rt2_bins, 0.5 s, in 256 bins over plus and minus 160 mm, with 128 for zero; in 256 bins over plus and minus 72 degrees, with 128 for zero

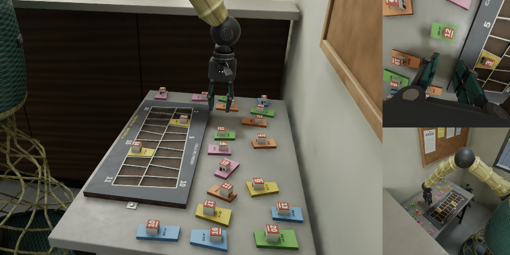R 787 -169 84, -2 0 -100, -92 40 1, 40. Base. Camera 457 -1090 541, 22 84 -49, 97 -24 1

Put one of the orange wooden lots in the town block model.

0 220 116 124 128 128 126 163 128 128 128
